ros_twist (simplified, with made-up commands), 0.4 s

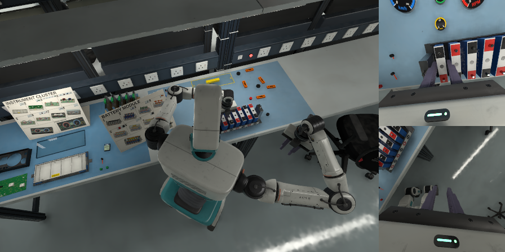R 331 -338 1063, 1 0 -100, -25 -97 0, 33. L 486 45 833, 0 0 -100, 70 -71 0, 33. Base. Camera -219 -116 2004, 41 25 -87, 48 -88 -3

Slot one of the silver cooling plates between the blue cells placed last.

right_twist: {linear: {x: 0.000, y: 0.000, z: 0.000}, angular: {x: 0.00, y: 0.00, z: 0.00}}
right_gripper: {position: 0.033}
left_twist: {linear: {x: 0.000, y: 0.000, z: 0.079}, angular: {x: 0.00, y: 0.00, z: 0.00}}
left_gripper: {position: 0.033}
cmd_vel: {linear: {x: 0.000, y: 0.000}, angular: {z: 0.000}}
